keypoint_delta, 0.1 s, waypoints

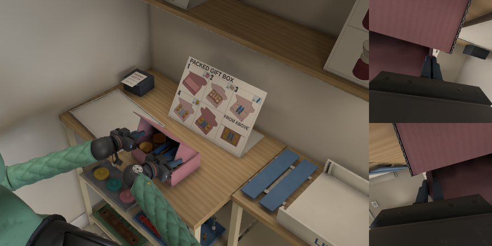R -24 1113 1091, 71 26 65, -66 -5 75, 13. L -177 1113 1245, 65 25 72, -75 6 66, 2. Base. Camera 1225, 0 65 76, 100 0 0

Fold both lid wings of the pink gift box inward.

R488494482494503504499505497 L501500500501504497494504503 B500500500
